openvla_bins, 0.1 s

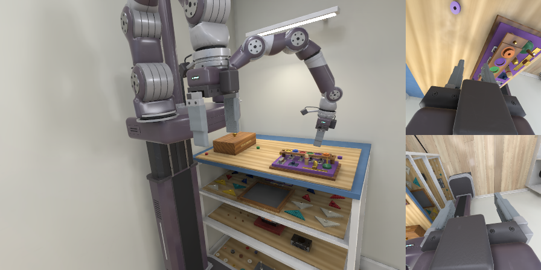R 31 -5 392, 11 97 24, -65 25 -72, 94. L 534 33 912, -5 93 36, -56 27 -78, 42. Base. Camera 405, -11 -97 -23

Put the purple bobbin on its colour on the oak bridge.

128 128 128 128 128 128 255 148 129 128 121 125 119 136 128 128 128
